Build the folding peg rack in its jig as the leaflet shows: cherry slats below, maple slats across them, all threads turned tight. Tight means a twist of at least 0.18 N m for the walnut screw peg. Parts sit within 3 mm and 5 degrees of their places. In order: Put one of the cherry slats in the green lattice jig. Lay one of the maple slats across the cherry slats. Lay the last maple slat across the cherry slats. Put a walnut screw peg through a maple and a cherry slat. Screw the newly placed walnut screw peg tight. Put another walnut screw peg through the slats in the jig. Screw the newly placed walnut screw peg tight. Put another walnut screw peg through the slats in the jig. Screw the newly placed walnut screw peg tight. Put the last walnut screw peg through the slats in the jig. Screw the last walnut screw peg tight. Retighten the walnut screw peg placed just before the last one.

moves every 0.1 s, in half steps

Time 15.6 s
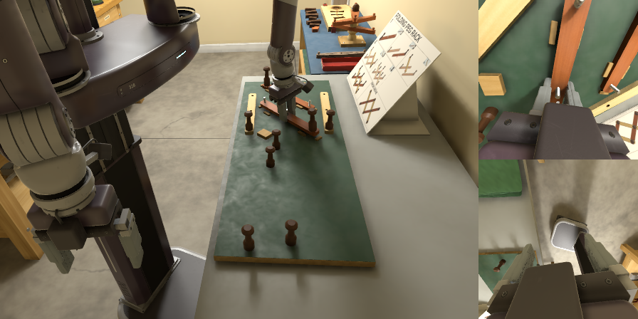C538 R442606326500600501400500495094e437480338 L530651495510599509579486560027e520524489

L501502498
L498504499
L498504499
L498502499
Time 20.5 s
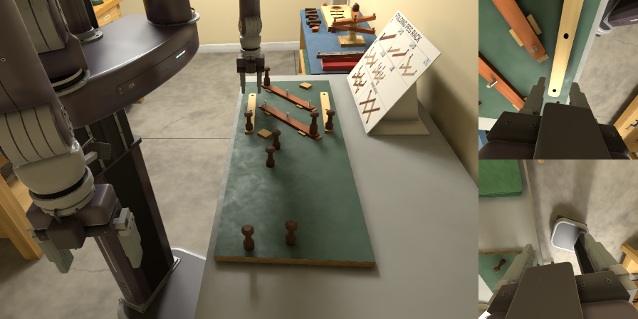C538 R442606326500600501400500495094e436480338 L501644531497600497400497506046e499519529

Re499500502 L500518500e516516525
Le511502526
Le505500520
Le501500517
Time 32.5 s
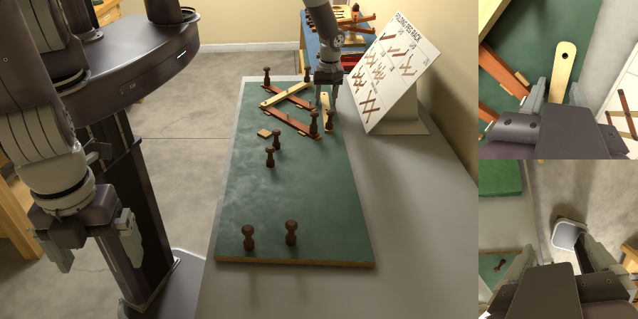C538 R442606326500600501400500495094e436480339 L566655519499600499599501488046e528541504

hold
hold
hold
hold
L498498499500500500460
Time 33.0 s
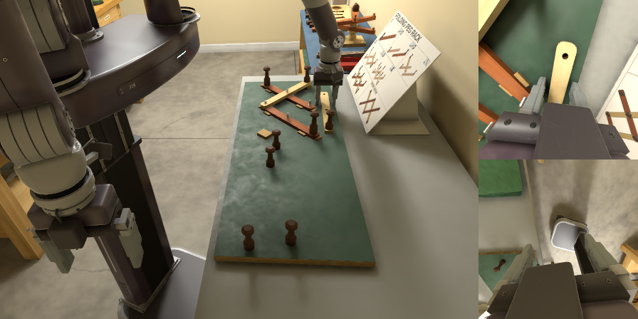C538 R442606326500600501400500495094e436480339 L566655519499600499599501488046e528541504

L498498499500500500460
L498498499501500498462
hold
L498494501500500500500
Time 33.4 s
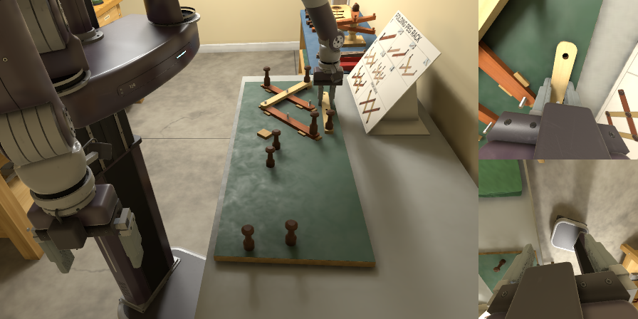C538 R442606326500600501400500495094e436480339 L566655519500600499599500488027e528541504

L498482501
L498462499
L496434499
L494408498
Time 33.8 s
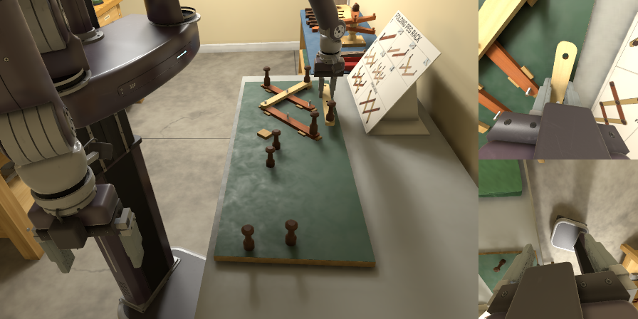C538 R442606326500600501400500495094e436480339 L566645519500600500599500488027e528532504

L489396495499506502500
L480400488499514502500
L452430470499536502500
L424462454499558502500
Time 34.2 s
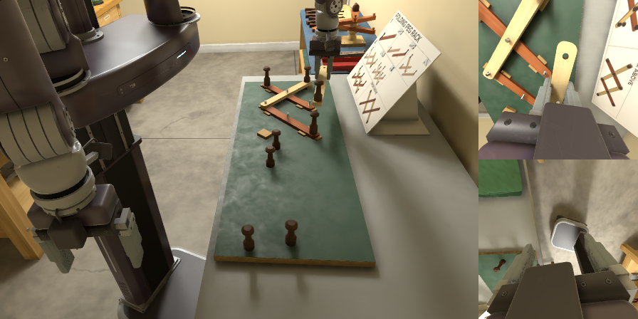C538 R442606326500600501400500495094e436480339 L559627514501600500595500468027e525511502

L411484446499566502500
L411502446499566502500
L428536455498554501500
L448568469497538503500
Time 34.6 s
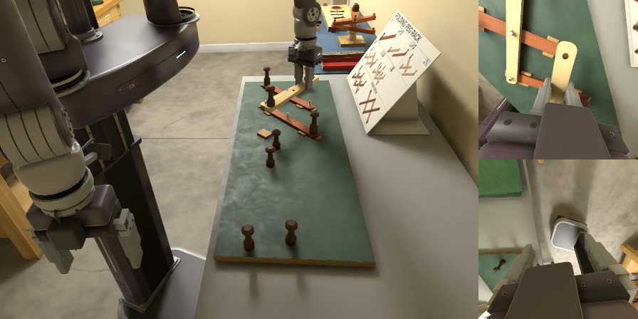C538 R442606326500600501400500495094e436480339 L542632504500600500572500431027e524505499

L473576486499520502500
L490566497
L496546499
L498524499
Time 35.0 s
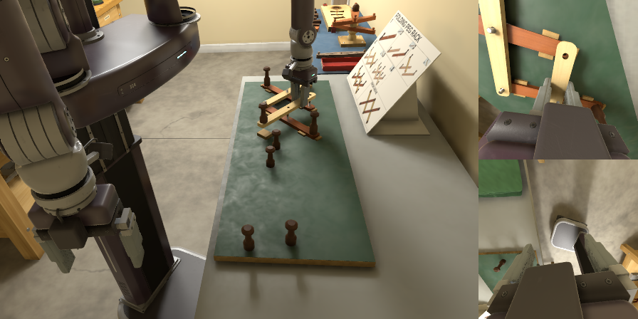C538 R442606326500600501400500495094e436480339 L540645503500600500568500427027e528517500

hold
hold
L498498499
hold
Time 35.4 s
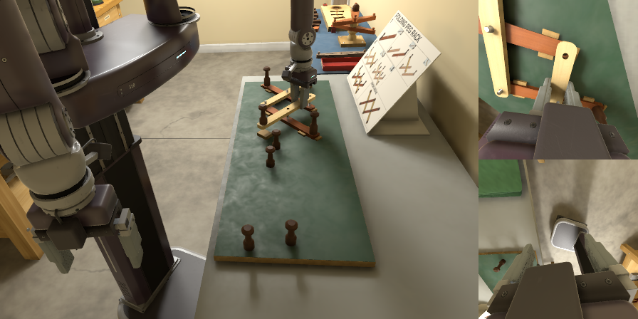C538 R442606326500600501400500495094e436480339 L540646503500600500568500427027e528519500

hold
hold
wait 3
L498502501
L498506501499502502500
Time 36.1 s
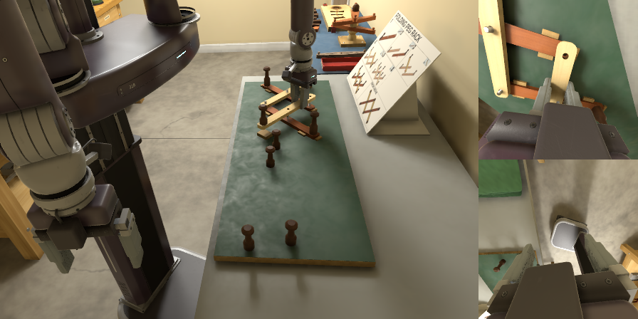C538 R442606326500600501400500495094e436480339 L540646503500600500568500427027e528519500

L498508499
L498510499
L496510499
L498508499
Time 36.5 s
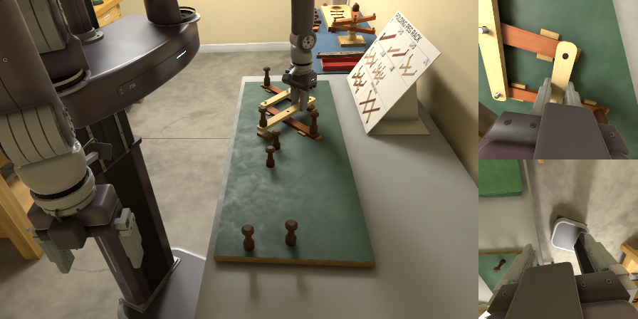C538 R442606326500600501400500495094e436480339 L540648503499600500568501426027e529522500

L498508499
L498508499
L498510501
L498510501
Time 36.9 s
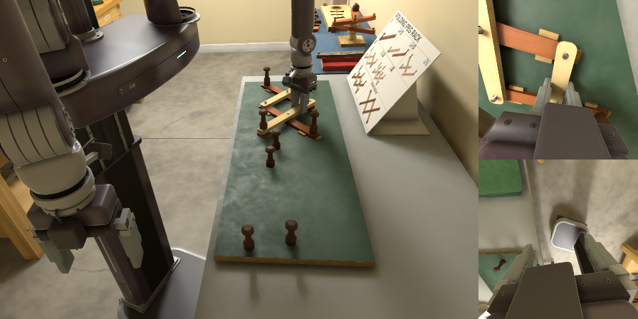C538 R442606326500600501400500495094e436480339 L540651503499600500568501426027e529524500

L498508499
hold
hold
hold
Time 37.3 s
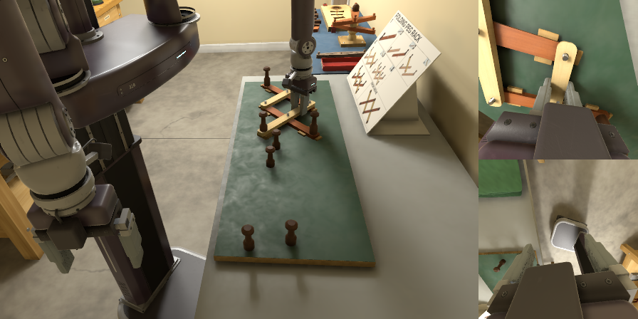C538 R442606326500600501400500495094e436480339 L540652503499600500568501426027e529525500

hold
hold
L496500501
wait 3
L498500499500498500519
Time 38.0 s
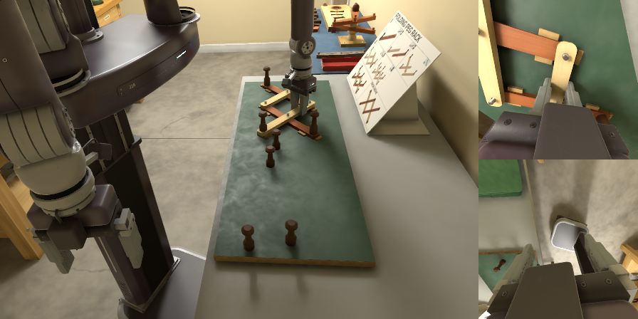C538 R442606326500600501400500495094e436480339 L540652503499600500568501426027e529525500

hold
hold
hold
L498488499
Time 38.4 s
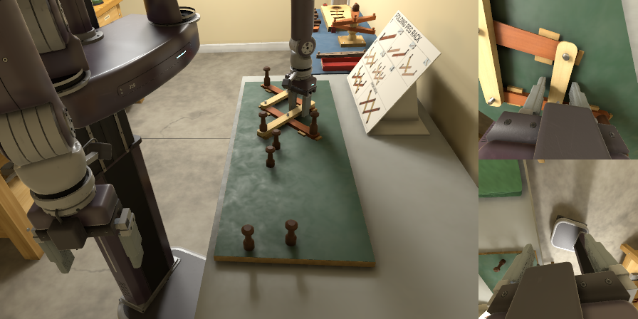C538 R442606326500600501400500495094e436480339 L540652503499600500568501427046e529525500

L498472499
L496444493498498499500
L493414481498492499500
L490410456500488500500
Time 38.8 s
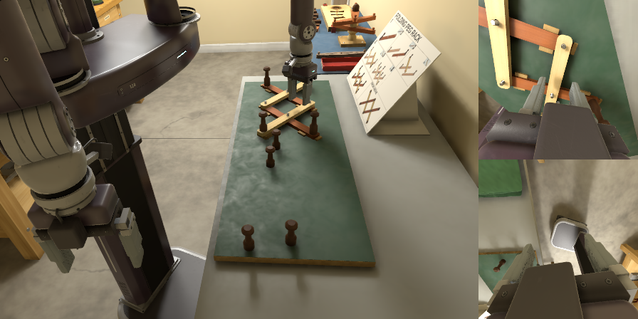C538 R442606326500600500400500495094e436480339 L540638500500600499571500430046e528514498

L485428421500482500500
L482456395500480500500
L479480382499478502500
L480494378499478502500
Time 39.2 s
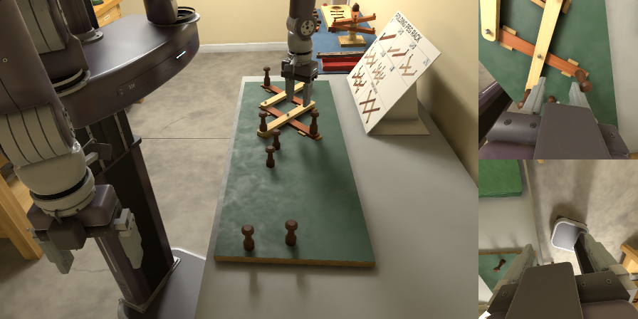C538 R442606326500600501400500495094e436480339 L535630477499600501581501441046e528503480

L483496377498480499500
L485496377496480499500e492496390
L483496377496478501500
L483496377498478501500
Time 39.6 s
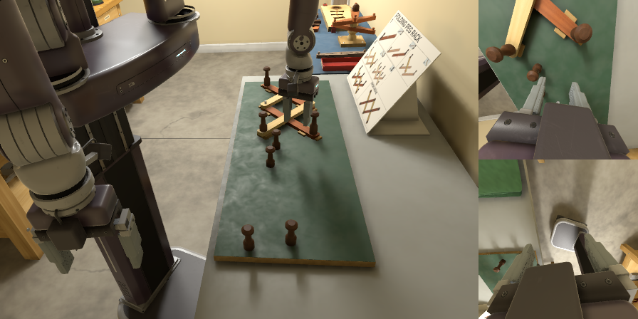C538 R442606326500600501400500495094e437480338 L530630451499600501589501455046e526503455

L483498377498480499500
L483496375498480499500
L486494373498478499500
L488494374500478500500
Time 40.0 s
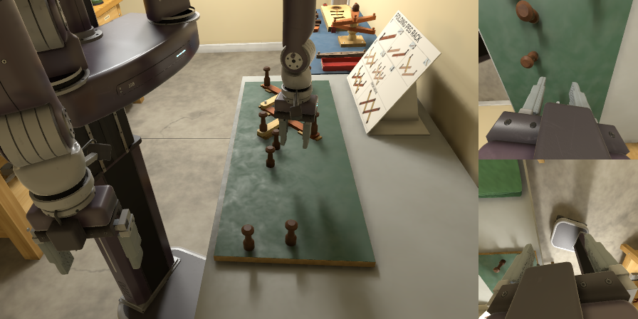C538 R442606326500600501400500495094e436480338 L526630428499600500595501468046e518503434

L486496373500480500500
L481498374498480499500
L479498376498478499500
L479498376498478499500
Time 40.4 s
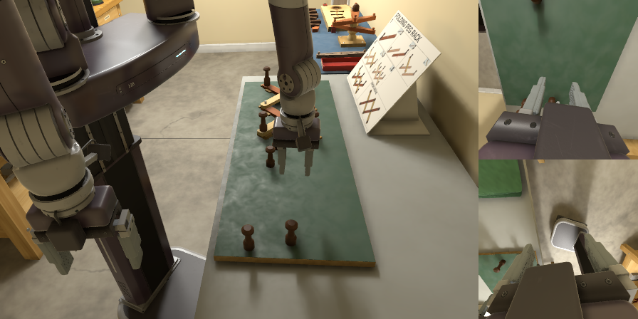C538 R442606326500600501400500495094e436480338 L522630397500600502599500485046e507506418

L478498378496480501500
L479502384496480501500
L481510391498480499500
L485522419498484499500
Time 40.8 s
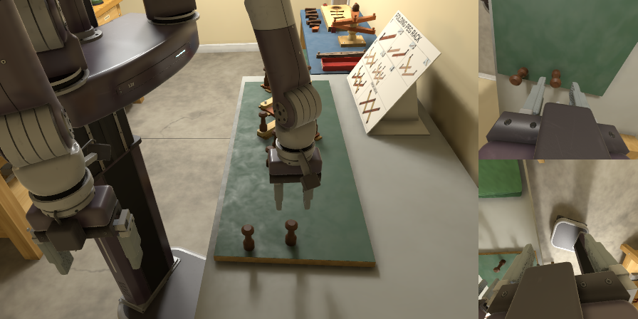C538 R442606326500600501400500495094e437480338 L517632372500600501600500500046e498515407

L492532460
L498528491496496499500
L499514502
L499502502498500499500
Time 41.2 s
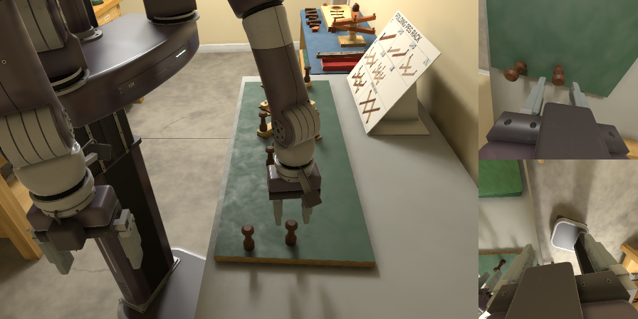C538 R442606326500600501400500495094e437480338 L517637369500600500600500503046e496522405

L499498502
hold
hold
hold
hold
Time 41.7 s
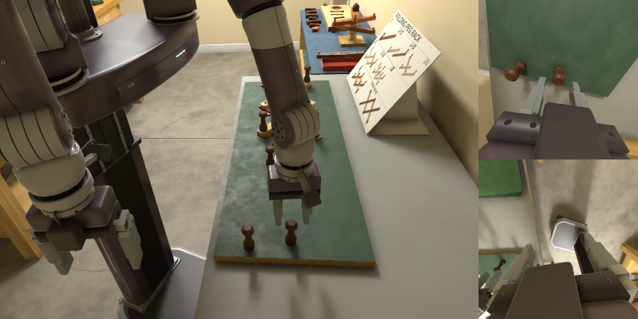C538 R442606326500600501400500495094e437480338 L517637369500600500600500503046e496522405

hold
L501496504
hold
hold
hold
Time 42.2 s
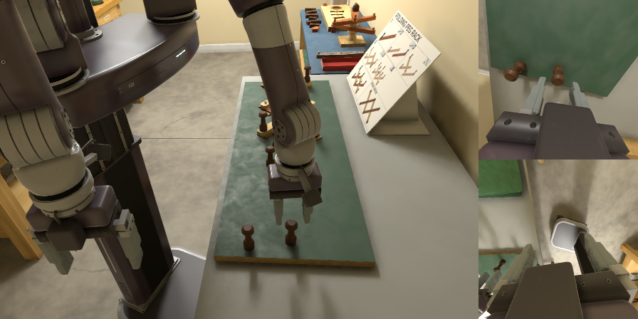C538 R442606326500600501400500495094e437480338 L517637370500600500600500503046e497522405

L498510506
L498522506
L498538506
L497550503
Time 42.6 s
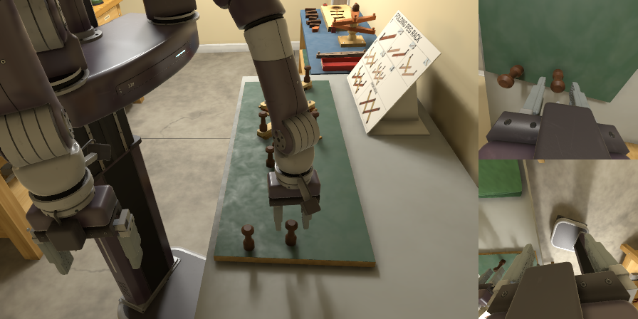C538 R442606326500600501400500495094e437480338 L517643370500600500600500503046e497527405

L498544501
L499528504
L499512504
hold
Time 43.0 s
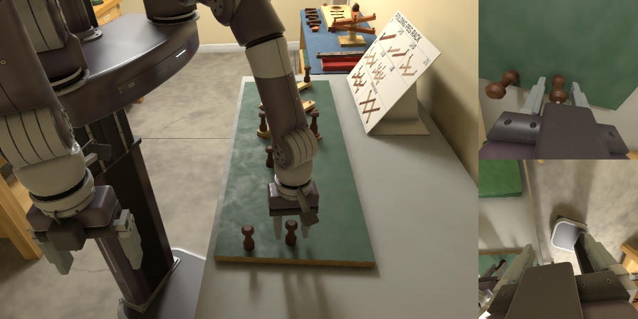C538 R442606326500600501400500495094e437480338 L517649370500600500600500503046e497533404

hold
L499498502500500500460
L499498502500500500460
L499498502500500500471
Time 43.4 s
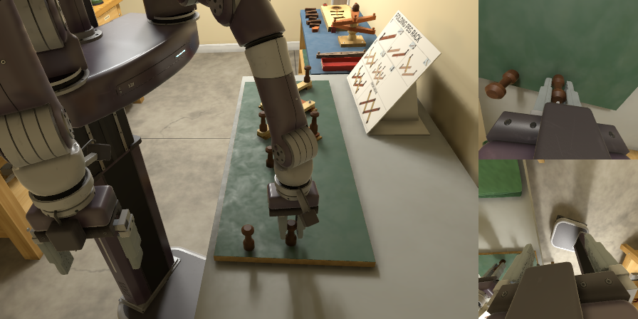C538 R442606326500600501400500495094e437480338 L517649370500600500600500503025e497534404

hold
L499496502
L499480504
L499458504500498500500
L499428510500492500500
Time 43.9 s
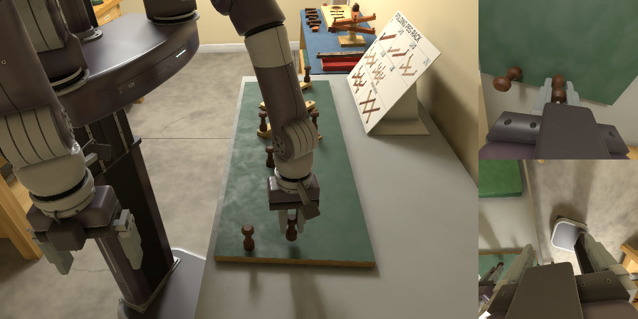C538 R442606326500600501400500495094e437480338 L517643370500600500600500504025e497529404

L502404521500484500500
L511404551501474502500
L516422583501466502500
L522456608502462501500
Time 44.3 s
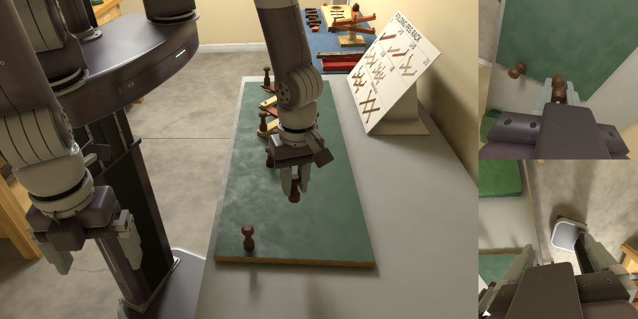C538 R442606326500600501400500495094e437480338 L520624383500600499597500525025e499508411

L526482622502462501500
L527496626502462501500
L527498626502462501500
L526498624502462501500
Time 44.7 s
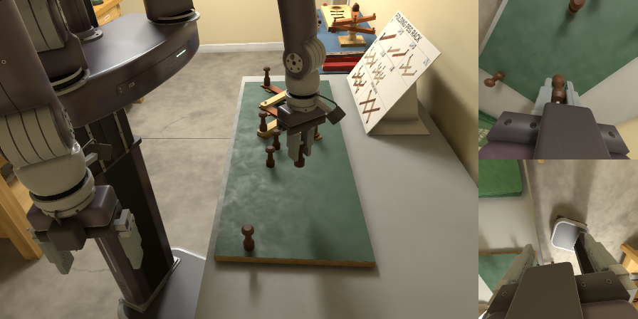C538 R442606326500600501400500495094e436480338 L526623406500600499588501548025e508500424

L525500625502460501500
L527500626502462501500
L527500626502462501500
L527500626502462501500
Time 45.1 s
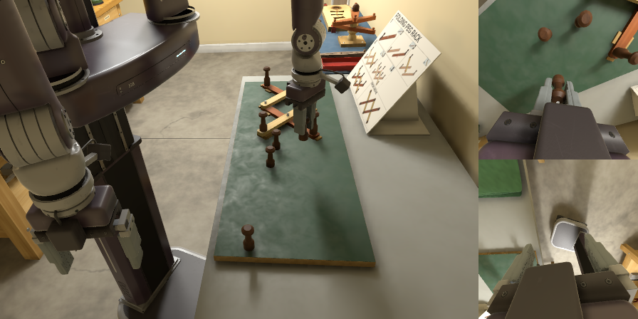C538 R442606326500600501400500495094e436480338 L533623436499600499567501574025e518497441

L524500627502462501500
L524500627502462501500
L524500627502460501500
L525500625502462501500
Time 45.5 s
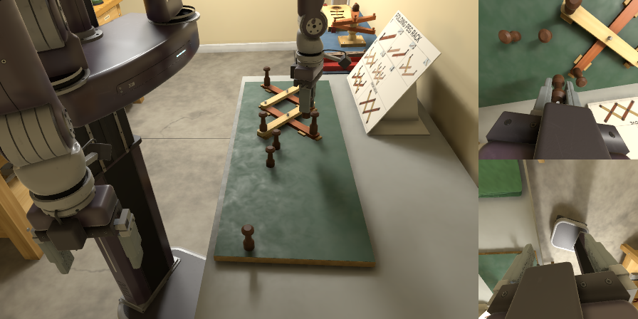C538 R442606326500600501400500495094e436480338 L539623463499600499543501590025e524497463

L527500626502462499500
L525500625502462499500
L525500625502462501500
L525500625502462501500
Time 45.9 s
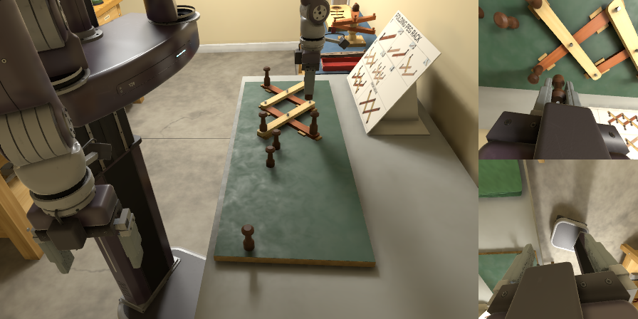C538 R442606326500600501400500495094e436480338 L545624489499600499516502599025e525499484

L526504624502462501500
L524524615502462501500
L520548597502464499500
L514560562502474499500
